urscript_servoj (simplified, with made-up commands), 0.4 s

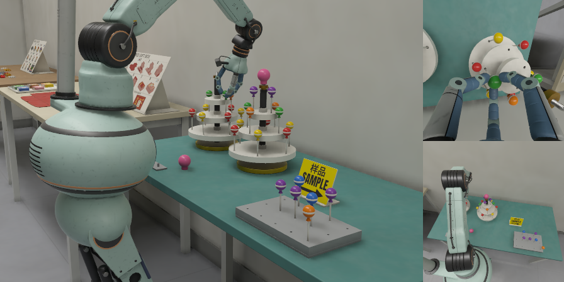R joints -15 43 81 22 58 -66, 525 225 219, -16 30 -94, 40 89 22, 20, tips 0 -16 146, 17 10 147, -16 10 146. Torso joints 313. Base. Camera -503 -1315 499, 51 82 -24, 85 -53 0
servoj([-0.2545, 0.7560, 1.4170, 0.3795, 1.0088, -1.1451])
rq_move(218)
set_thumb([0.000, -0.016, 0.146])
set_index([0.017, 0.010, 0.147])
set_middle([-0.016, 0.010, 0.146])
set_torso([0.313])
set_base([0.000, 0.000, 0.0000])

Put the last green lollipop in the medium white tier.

servoj([-0.2553, 0.7664, 1.4151, 0.3821, 0.9999, -1.1481])
rq_move(246)
set_thumb([0.000, -0.011, 0.144])
set_index([0.007, 0.006, 0.143])
set_middle([-0.009, 0.007, 0.143])
